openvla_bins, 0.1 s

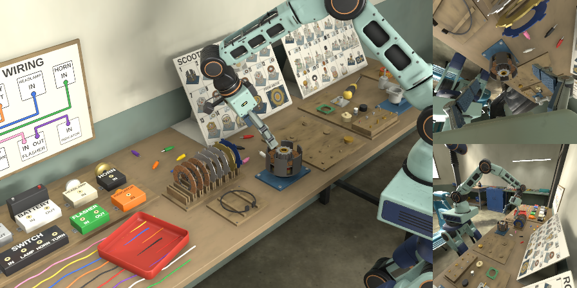R 129 -27 1561, 49 64 59, -38 -45 81, 131. Base. Camera 1778, -2 -85 -53

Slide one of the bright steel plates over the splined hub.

113 130 125 122 116 132 243 128 128 128
